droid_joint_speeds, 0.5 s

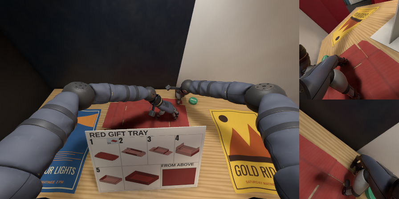R joints 80 25 -115 62 66 -39 60, 673 -191 808, -12 1 -99, 99 -4 -12, 24, tips 16 20 106, 16 74 108, 6 43 74, -10 40 66, -21 39 60. L joints 78 4 -115 62 126 -33 -57, 524 -102 816, 1 -1 -100, 4 100 -1, 96, tips 15 12 123, 21 -106 124, 5 -104 124, -13 -107 122, -28 -104 102. Torso joints 731. Base. Head 0 49. Camera 125 2 1440, 66 0 -75, 0 -100 0

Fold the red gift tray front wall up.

[-0.03, -0.01, 0.00, -0.03, -0.01, 0.02, 0.00, 0.75, 0.000, 0.000, 0.000, 0.000, 0.000, 0.000, 0.000, 0.000, 0.000, 0.000, 0.000, 0.000, 0.000, 0.000, 0.000, 0.00, 0.00, 0.00, 0.00, 0.00, 0.00, 0.00, 0.00, 0.000, 0.000, 0.000, 0.000, 0.000, 0.000, -0.004, -0.007, 0.000, 0.000, 0.000, 0.000, 0.000, 0.000, 0.000, 0.000, 0.000, 0.000, 0.000, 0.00, 0.00]
